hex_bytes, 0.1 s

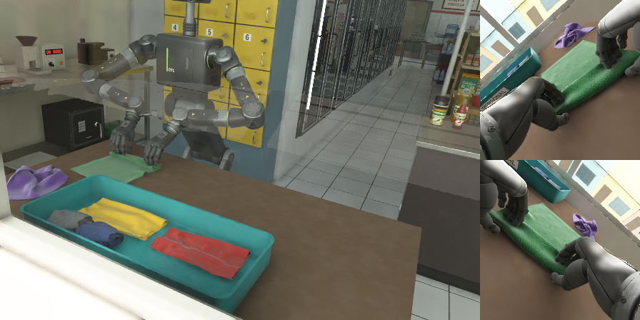R -439 642 1551, 0 98 -20, -33 -19 -93, 26, tips 15 26 124, 21 66 126, 4 67 125, -13 68 121, -28 69 109. L -308 642 1476, -16 98 -11, 57 18 80, 26, tips 15 -26 124, 21 -67 125, 4 -67 125, -12 -67 122, -28 -69 109. Base. Camera 1463, 3 38 92, 100 -9 0

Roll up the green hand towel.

7F780E802800800800D388018108007FF7E17F58017E98008007E68007FF7E4800800800800800800800CF28017F08008008168028008167FE80081B8007FF826800800800800
